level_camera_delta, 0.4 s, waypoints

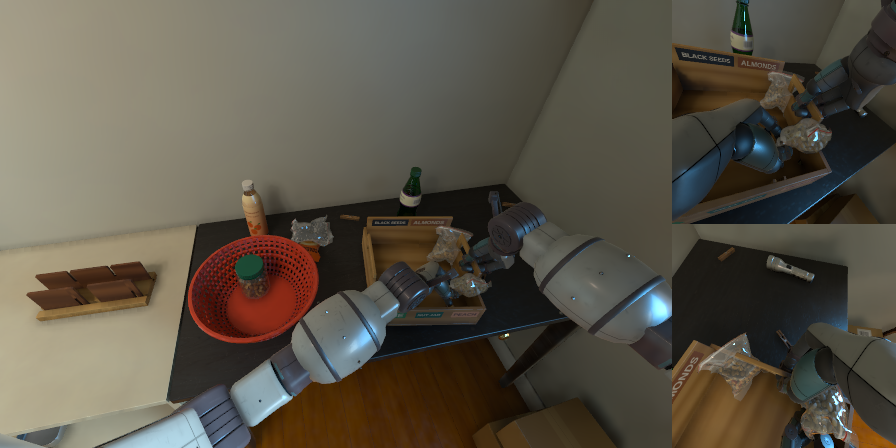R 371 682 549, -50 82 29, 86 50 5, 0, tips 21 52 151, 30 64 153, 7 54 147. L 313 714 460, 68 72 -15, -3 -18 -98, 0, tips 30 -64 148, 30 -89 156, 7 -51 150. Base. Head 12 44. Camera 1528, 0 69 72, 100 0 0

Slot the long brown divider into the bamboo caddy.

R499522500500500504500t504530486i499483492m500503501 L489498499499500500500t496482490i500531491m499501499 B500500500 E499500
